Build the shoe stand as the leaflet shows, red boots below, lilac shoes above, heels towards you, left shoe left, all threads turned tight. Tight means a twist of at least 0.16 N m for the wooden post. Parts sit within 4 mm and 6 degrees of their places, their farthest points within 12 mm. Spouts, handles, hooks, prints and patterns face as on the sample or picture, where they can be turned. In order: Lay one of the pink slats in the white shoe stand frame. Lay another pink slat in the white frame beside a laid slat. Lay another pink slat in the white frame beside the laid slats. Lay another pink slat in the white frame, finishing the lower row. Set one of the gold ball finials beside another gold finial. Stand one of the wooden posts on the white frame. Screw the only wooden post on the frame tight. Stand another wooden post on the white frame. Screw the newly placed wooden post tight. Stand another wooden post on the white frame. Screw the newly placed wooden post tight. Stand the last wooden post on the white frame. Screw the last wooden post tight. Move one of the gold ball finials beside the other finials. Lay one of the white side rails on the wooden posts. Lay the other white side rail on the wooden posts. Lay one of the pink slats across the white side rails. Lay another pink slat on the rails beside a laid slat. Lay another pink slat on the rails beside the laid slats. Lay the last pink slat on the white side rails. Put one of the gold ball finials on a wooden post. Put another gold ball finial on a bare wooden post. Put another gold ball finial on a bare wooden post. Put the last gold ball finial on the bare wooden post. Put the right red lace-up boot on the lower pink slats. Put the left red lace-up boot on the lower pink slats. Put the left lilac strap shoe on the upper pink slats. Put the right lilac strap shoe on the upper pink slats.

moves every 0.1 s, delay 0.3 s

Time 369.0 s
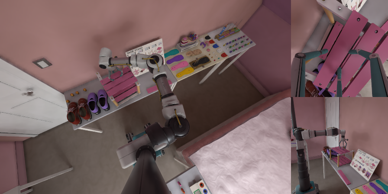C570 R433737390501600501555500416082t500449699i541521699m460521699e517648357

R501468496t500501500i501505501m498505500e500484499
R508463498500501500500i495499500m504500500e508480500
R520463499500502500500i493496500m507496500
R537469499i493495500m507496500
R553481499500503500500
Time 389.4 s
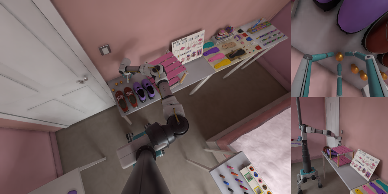C570 R453786411493600503420496441043t500472699i524514699m476514699e524675357

hold
Rt500502500i498499500m502499500
Rt500508500i493496500m507496500
Rt500503500i499499500m502499500
Rt500505499i494496499m506497499
Rt500502500i499499500m502499500
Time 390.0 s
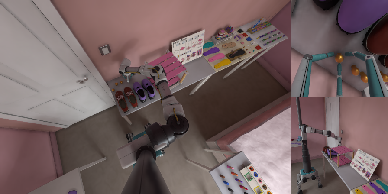C570 R453787411493600503420496440037t500475699i522513699m478513699e524675357

Rt500504500i496498500m504498500
Rt500503501i497498501m499501501
Rt500498500i496498500
Rt500504499i495497498m506496498
Rt500509497i491495496m513492495
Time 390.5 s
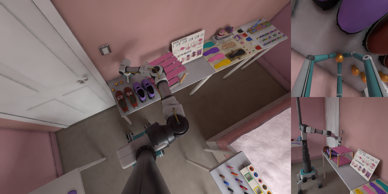C570 R453787411493600503420496440028t500480700i518510700m482511700e524675357

Rt500508498m511494497
Rt500508498i490495497m511493497
Rt500508497i489495496m511493496
Rm512492496
Rt500509497i489494496
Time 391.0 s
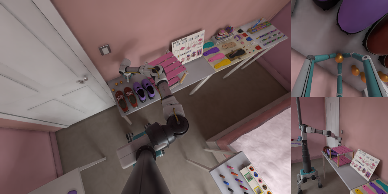C570 R453787411493600503420496440026t500481699i516509699m482511699e524675357

Rm513492496
hold
R500495499i488494496m514492495
R500488499t500510497
R502481500i487493496m514491495e505488503
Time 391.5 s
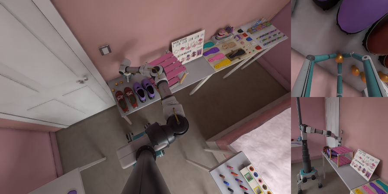C570 R453787411493600503420496440025t500481698i516509699m483511699e524675357

R506476501
R514470504i486493495
R523463507t500511497m515490494
R531455511
R537450512i485493495m516490494e539471505
